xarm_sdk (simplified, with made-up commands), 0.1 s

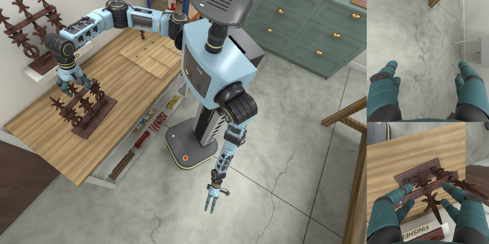R 592 -235 1143, 22 4 -98, 95 23 22, 55, tips 18 -36 131, 19 36 131, -19 35 131, -19 -36 131. L 196 517 617, 41 59 -70, 69 30 66, 112, tips 19 66 131, 19 -66 131, -19 -66 131, -19 66 131. Base. Camera 431 393 1827, -26 -34 -90, -88 48 7
right.set_servo_cartesian([592.5, -235.1, 1143.1, 167.2, 0.6, 103.3])
right.set_gripper_position(420)
right.move_thumb(18.2, -35.7, 130.9)
right.move_index(18.6, 35.7, 131.2)
right.move_middle(-18.6, 34.5, 131.2)
right.move_ring(-18.6, -35.9, 131.1)
left.set_servo_cartesian([196.1, 516.9, 617.4, 136.8, -16.3, 128.6])
left.set_gripper_position(850)
left.move_thumb(18.6, 66.1, 131.1)
left.move_index(18.6, -66.1, 131.0)
left.move_middle(-18.6, -66.1, 131.0)
left.move_ring(-18.6, 66.1, 131.0)
base.move(0.0, 0.0, 0.0)

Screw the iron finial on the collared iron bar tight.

right.set_servo_cartesian([610.5, -258.9, 1153.1, 178.0, 0.2, 110.9])
right.move_thumb(18.2, -36.5, 131.1)
right.move_index(18.6, 36.1, 131.2)
right.move_middle(-18.6, 37.7, 131.2)
right.move_ring(-18.6, -36.7, 131.4)
left.set_servo_cartesian([196.0, 516.8, 617.5, 136.8, -16.2, 128.6])
left.move_ring(-18.6, 66.2, 131.0)
